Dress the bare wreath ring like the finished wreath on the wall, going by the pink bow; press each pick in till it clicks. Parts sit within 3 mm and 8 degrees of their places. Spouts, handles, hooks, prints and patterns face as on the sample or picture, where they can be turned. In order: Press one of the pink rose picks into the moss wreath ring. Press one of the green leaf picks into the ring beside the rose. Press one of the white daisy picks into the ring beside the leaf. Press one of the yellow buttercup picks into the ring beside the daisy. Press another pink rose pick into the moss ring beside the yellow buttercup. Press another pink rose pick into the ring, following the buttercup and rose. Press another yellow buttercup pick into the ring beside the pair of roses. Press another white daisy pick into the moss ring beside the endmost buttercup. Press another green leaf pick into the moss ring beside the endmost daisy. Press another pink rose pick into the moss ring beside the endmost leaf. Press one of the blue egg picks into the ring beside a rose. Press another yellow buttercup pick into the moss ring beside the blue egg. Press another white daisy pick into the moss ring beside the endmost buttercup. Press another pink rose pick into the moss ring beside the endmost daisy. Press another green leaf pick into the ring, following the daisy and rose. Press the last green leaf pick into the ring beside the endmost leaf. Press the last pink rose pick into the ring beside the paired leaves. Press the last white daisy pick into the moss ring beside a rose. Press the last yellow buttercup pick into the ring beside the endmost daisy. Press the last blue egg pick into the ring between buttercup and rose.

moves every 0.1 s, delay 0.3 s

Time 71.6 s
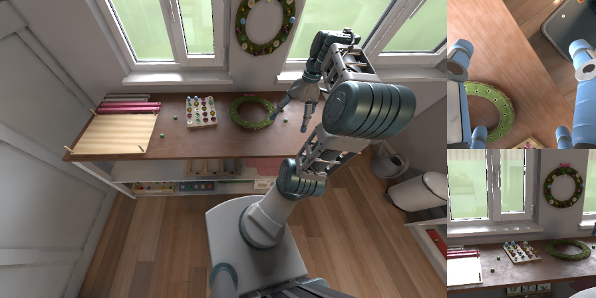C556 R573612374500600500402500480160t500407658i593500658m500593658r407500658e560546303

hold
B497500505
B490500519
B482499538
R499499499 B474499553
B469498561
B468498562
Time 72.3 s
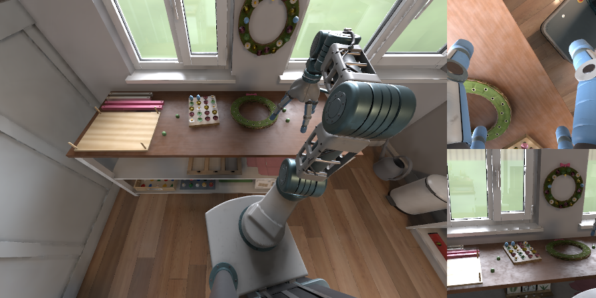C556 R573612374500600500402500480160t500407658i593500658m500593658r407500658e560546303

R499500500 B471498558
B476499547
B483499532
R501500500 B492500515
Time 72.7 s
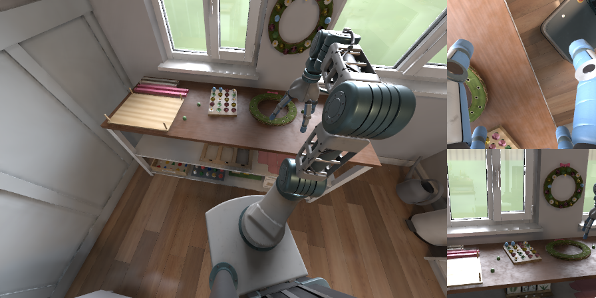C556 R573612374500600500402500480160t500407658i593500658m500593658r407500658e560546304

B505500509
R502501501 B520500518
R500501502 B535501536
R498501502 B547502550
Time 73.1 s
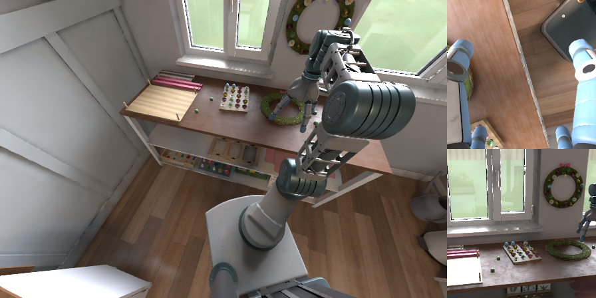C556 R573611374500600500402500480160t500407658i593500658m500593658r407500658e560546304

B552503554
B551502551
B545502543
R500499499 B533501532
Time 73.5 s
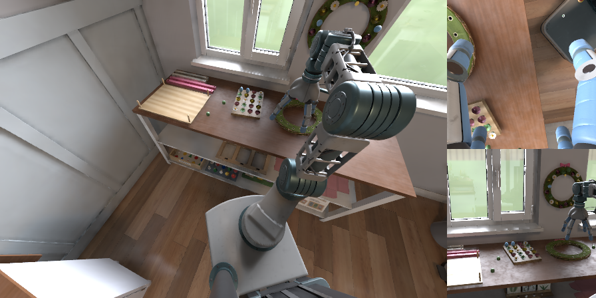C556 R573612374500600500402500480160t500407658i593500658m500593658r407500658e560546303

B518501518
R502499497 B506500500
B503500486
B507500473
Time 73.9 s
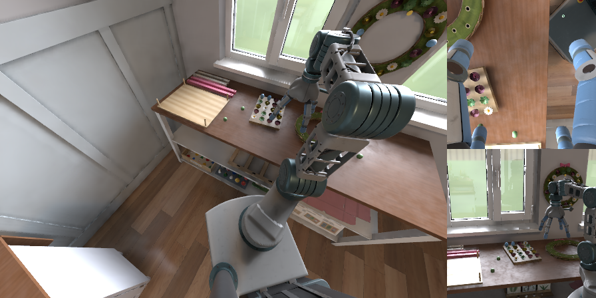C556 R573612374500600500402500480160t500407658i593500658m500593658r407500658e560546303

R500500501 B512500462
B516500452
R501500500 B519499444
R501500500 B521499436
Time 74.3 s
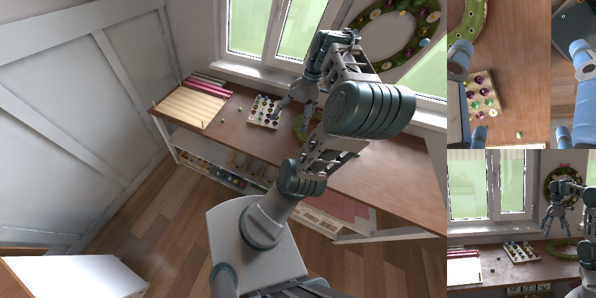C556 R573612374500600500402500480160t500407658i593500658m500593658r407500658e560546303

B523499430
B524498426
B525498423
R501500500 B525498423
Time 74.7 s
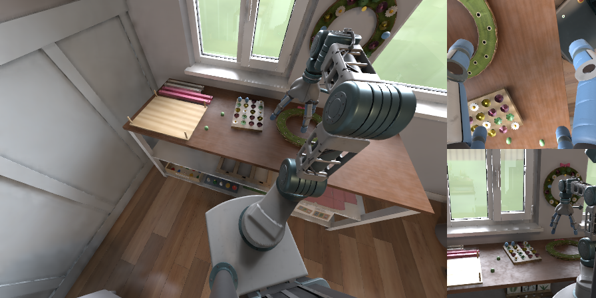C556 R574612374500600500402500480160t500407658i593500658m500593658r407500658e560546303

B525498426
B524498429
B522499436
B519499443
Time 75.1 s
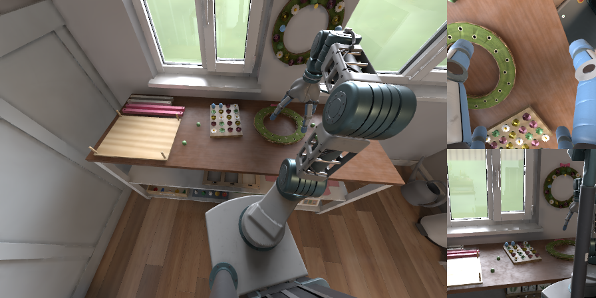C556 R574612374500600500402500480160t500407658i593500658m500593658r407500658e559546302

R499500500 B516499451
B513499461
B510499473
B506500485
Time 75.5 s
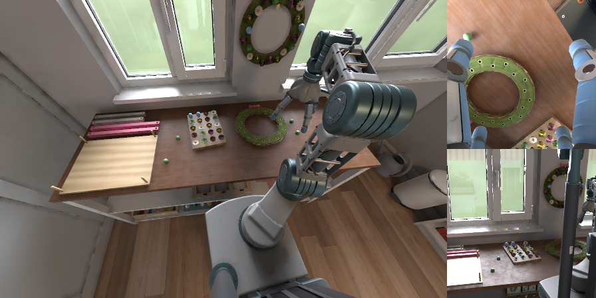C556 R574612374500600500402500480160t500407658i593500658m500593658r407500658e560546303

R499500500
hold
hold
hold
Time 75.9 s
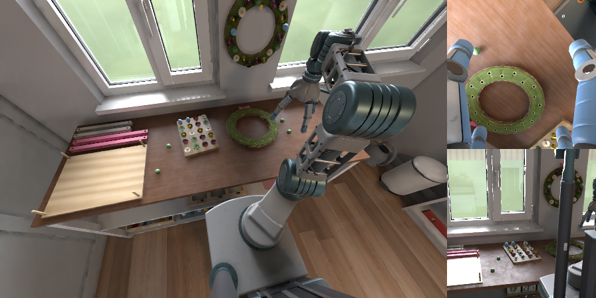C556 R574612374500600500402500480160t500407658i593500658m500593658r407500658e560546303

R490502501500502500500t500503500i497500500m500497500r503500500
R478503501500505500500t500512500i488500500m500488500r512500500
R467505502500507500500t500512500
R461507503500508500500t500511499i489500499m500489499r511500499
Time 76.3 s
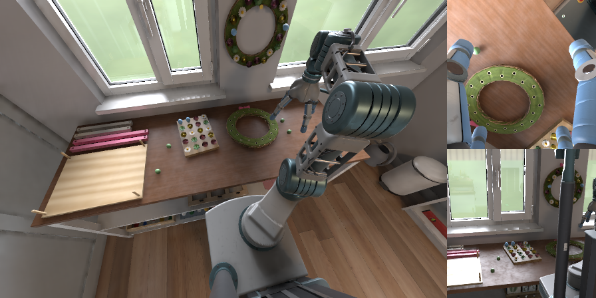C556 R572612374500600500402500481160t500407658i593500658m500593658r407500658e559546303

R455509503500509500500t500511499i490500499m500490499r510500499
R451510503500510500500t500512500i489500500m500489500r511500500
R450512503500511500500t500513500i488500500m500488500r512500500
R450513503500511501500t500513500i488500500m500488500r512500500
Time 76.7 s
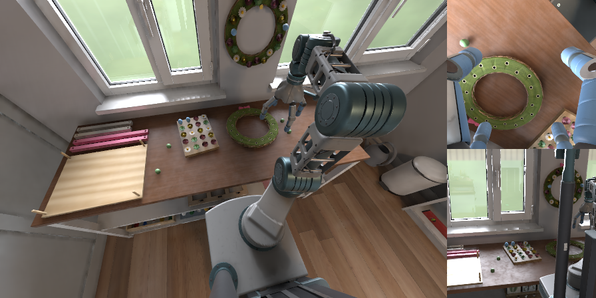C556 R556615375500600500400500493136t500423657i578500657m500578657r422500657e555546303

R451514503500511501500t500512500i488500500m500488500r512500500
R451514503500510501500t500512500i488500500m500488500r512500500
R451516503500510500500t500512500i488500500m500488500r512500500
R452518503500510500500t500512500i488500500m500488500r512500500
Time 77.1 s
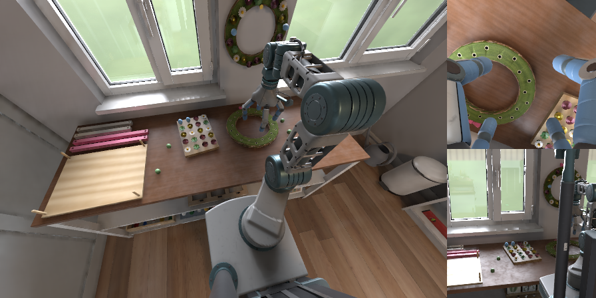C556 R535621377500600500400500510106t500439657i565500657m500564657r435500657e548546307

R453519503500510501500t500512500i488500500m500488500r512500500
R454520503500510501500t500505500i488500500m500488500r512500500
R455522503500510501500t500505500i494500500m500494500r510500500
R455524503500510500500t500503500i495500500m500495500r505500500
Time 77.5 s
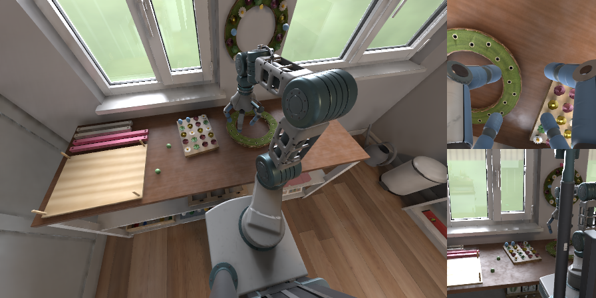C556 R514628378500600500403500525078t500454657i551500658m500551658r449500658e540546313

R457527502501509500500i496500499m500496499r503500499
R459528502501508501500t500507498i487500497m500487497r511500497
R469523502500506501500t500502499i496500499m500496499r504500499
R481516502500504501500t500506499i491500498m500491498r510500498
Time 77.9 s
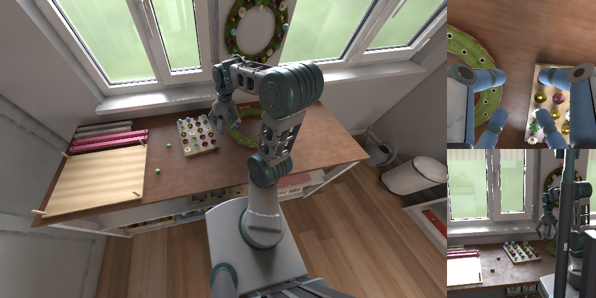C556 R495639380501600500408501538065t500459657i543500658m500543658r458500657e528547322

R492508501t500497501i504500501m500504501r496500501
R498502500501501500500
Rr494500502
Ri503500501m500503501
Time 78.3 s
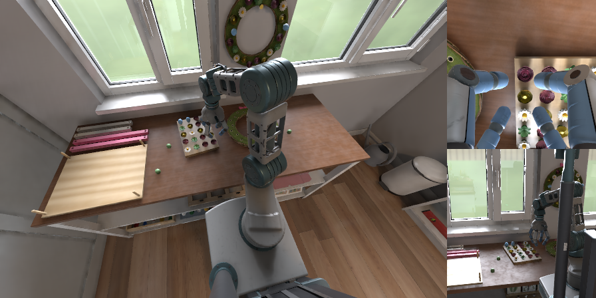C556 R485646381500600500410500544052t500464656i535500656m500535656r466500656e521549327

R500502499
R499510498
R498518498
R498522498
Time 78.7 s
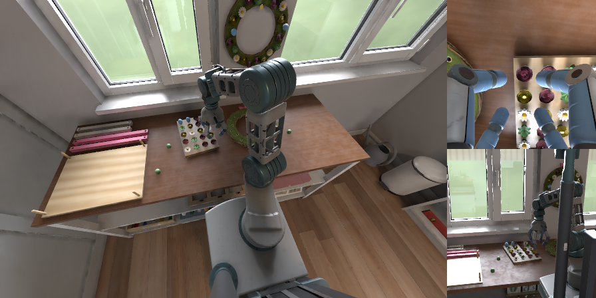C556 R485646381500600500411500545061t500460657i540500657m500540657r460500657e521549327

R498521497
R499513497
hold
hold
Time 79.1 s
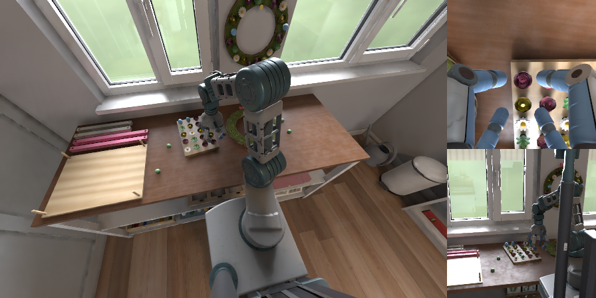C556 R484655380500600500411500545062t500460657i541500657m500541657r460500658e518550330

hold
R500512500t500504500i495500500m500495500r505500500
R500524500
R500526501t500504500i495500500m500495500r506500500
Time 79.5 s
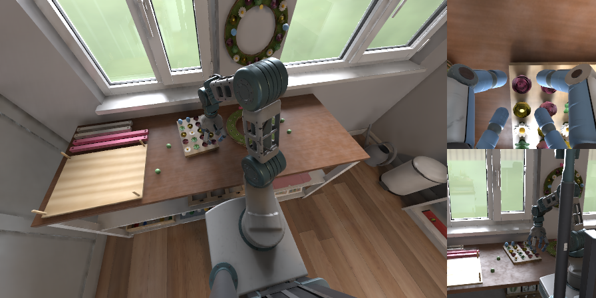C556 R484656379500600500411500545062t500460657i541500657m500541657r460500658e518550330

R500520500t500504500i495500500m500495500r506500500
R500511499t500504500i495500500m500495500r505500500
R500505500t500504500i495500500m500495500r505500500
Rt500504500i495500500m500495500r505500500
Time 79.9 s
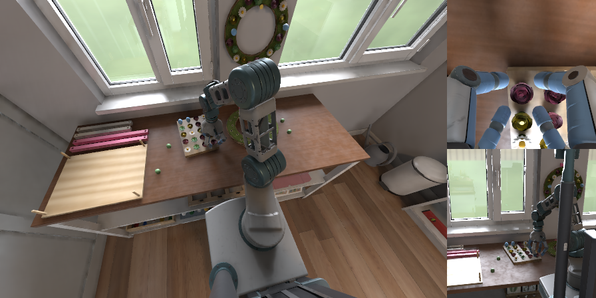C556 R484666379500600500411500545051t500465657i535500657m500535657r466500658e515552335

Rt500504500i495500500m500495500r505500500
Rt500504500i495500500m500495500r505500500
R500500500t500504500i495500500m500495500r505500500
Rt500504500i495500500m500495500r505500500
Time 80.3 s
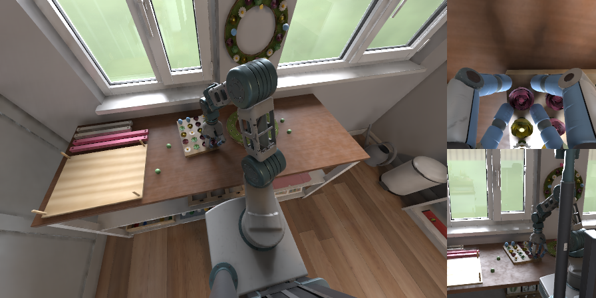C556 R484667379500600500411500545042t500469657i530500657m500530657r471500658e514553335

Rt500504500i495500500m500495500r506500500
Rt500504501i501500500m500501500r501500500
Rt500499500i498500499m500499499r502500499
Rt500508496i485500493m500485493r516500492
